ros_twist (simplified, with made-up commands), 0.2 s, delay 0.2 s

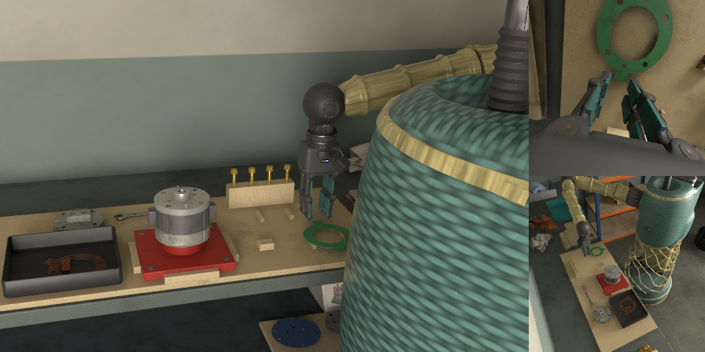R 565 -303 51, 1 0 -100, 46 89 1, 30. Base. Camera -247 658 642, 66 -65 -38, -69 -72 3

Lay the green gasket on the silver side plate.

twist: {linear: {x: -0.001, y: 0.000, z: -0.004}, angular: {x: 0.00, y: 0.00, z: 0.00}}
gripper: {position: 0.030}
cmd_vel: {linear: {x: 0.000, y: 0.000}, angular: {z: 0.00}}
